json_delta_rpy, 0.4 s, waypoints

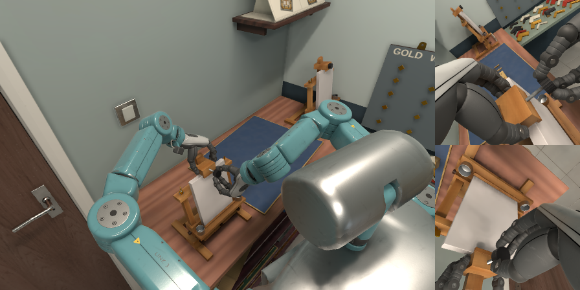R 466 37 1123, 96 21 -20, -26 29 -92, 17, tips 16 30 125, 24 61 126, 6 62 125. L 533 53 1116, -20 -5 -98, -23 97 0, 48, tips 15 -15 125, 23 -78 125, 6 -78 125. Base. Camera -17 299 1696, 68 -37 -64, -52 -85 -6

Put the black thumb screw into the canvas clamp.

{"right": {"position": {"x": 14.9, "y": 3.5, "z": -3.4}, "rotation": {"roll": -0.4, "pitch": 1.4, "yaw": -0.5}, "grip": 0.02, "thumb": {"thumb_x": 2.2, "thumb_y": 13.9, "thumb_z": -3.5}, "index": {"index_x": -1.5, "index_y": -8.7, "index_z": -2.7}, "middle": {"middle_x": 0.6, "middle_y": -4.6, "middle_z": -2.1}}, "left": {"position": {"x": 0.0, "y": 0.0, "z": -0.1}, "grip": 0.35, "thumb": {"thumb_x": 3.0, "thumb_y": -34.1, "thumb_z": -9.1}, "index": {"index_x": -1.6, "index_y": 18.3, "index_z": -3.2}, "middle": {"middle_x": -0.1, "middle_y": 17.4, "middle_z": -5.0}}, "base": {"forward": -0.1, "left": 0.1, "turn_left": 0.0}}
